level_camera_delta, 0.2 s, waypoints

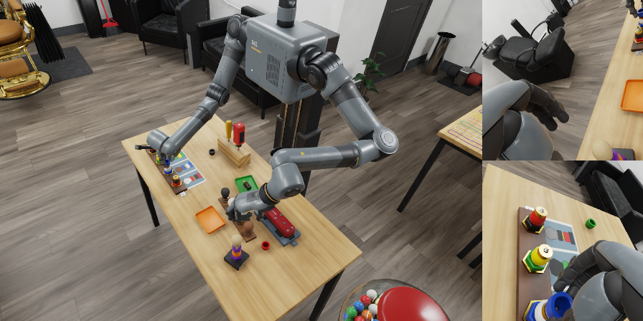R -338 977 1008, 0 100 -9, 1 9 100, 31, tips 17 22 124, 26 69 125, 6 70 125, -14 43 57. L 30 777 558, 0 100 0, 100 0 -9, 58, tips 17 -10 124, 27 -84 125, 6 -85 125, -13 -40 66. Base. Camera 1064, 1 69 72, 100 -1 0

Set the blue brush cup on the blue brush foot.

R500500501498446500514t500494500i501508500m500507500r500497507 L500499501500500500501t500500500i500500500m500499500r500500499
